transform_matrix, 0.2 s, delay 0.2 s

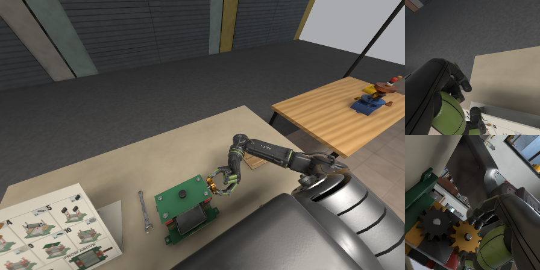R 255 -175 925, 2 100 -3, -100 1 -9, 39, tips 15 17 124, 23 72 125, 7 71 125, -10 43 56, -22 41 51. L 412 334 1159, 0 0 -100, -83 -56 0, 14, tips 17 -26 106, 17 -68 107, 6 -43 74, -10 -40 66, -21 -39 59. Base. Head -28 47. Camera 92 -37 1423, 60 -32 -73, -47 -88 0
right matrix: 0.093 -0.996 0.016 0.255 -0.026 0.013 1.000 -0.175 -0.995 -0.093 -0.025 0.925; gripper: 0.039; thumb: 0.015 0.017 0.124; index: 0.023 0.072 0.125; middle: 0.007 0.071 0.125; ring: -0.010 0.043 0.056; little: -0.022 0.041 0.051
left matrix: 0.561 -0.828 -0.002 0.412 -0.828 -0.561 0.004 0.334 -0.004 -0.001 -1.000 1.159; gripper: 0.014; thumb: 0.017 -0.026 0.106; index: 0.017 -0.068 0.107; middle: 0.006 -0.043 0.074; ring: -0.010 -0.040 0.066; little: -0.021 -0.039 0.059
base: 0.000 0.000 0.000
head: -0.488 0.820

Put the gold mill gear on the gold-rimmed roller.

right matrix: 0.093 -0.996 0.016 0.255 -0.026 0.014 1.000 -0.173 -0.995 -0.094 -0.025 0.926; gripper: 0.025; thumb: 0.018 0.052 0.114; index: 0.022 0.055 0.121; middle: 0.005 0.053 0.118; little: -0.021 0.041 0.051
left matrix: 0.561 -0.828 -0.001 0.412 -0.828 -0.561 0.005 0.334 -0.004 -0.002 -1.000 1.159; index: 0.017 -0.068 0.108; ring: -0.010 -0.040 0.067
